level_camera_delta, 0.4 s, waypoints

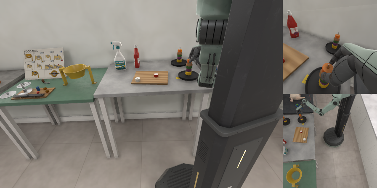R 376 467 1204, -41 91 2, 1 -1 100, 17, tips 29 31 148, 20 81 149, 8 54 76, -13 51 68. Base. Camera 620, -4 54 84, 100 7 0

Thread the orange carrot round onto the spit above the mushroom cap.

R498527499498500499485t495534488i506466488m500499501r500499500
